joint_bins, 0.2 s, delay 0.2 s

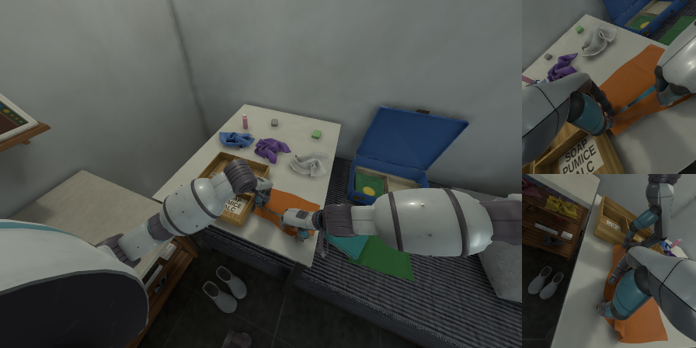R joints 106 35 -128 121 34 -27 46, 479 22 21, 0 0 -100, 32 95 0, 30, tips 22 24 154, 21 93 155, 8 54 93. L joints 29 37 -26 126 26 -89 30, 535 179 51, -17 3 -98, -97 18 18, 0, tips 22 -51 152, 30 -69 154, 6 -65 152. Torso joints 503. Base. Head 22 49. Camera 172 29 689, 61 25 -75, 37 -93 0

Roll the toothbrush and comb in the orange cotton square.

128 127 128 128 128 128 128 16 128 136 126 129 120 126 128 128 125 128 128 128 128 128 128 128 0 128 128 128 128 128 128 128 128 128 128 128 128 128 128 128
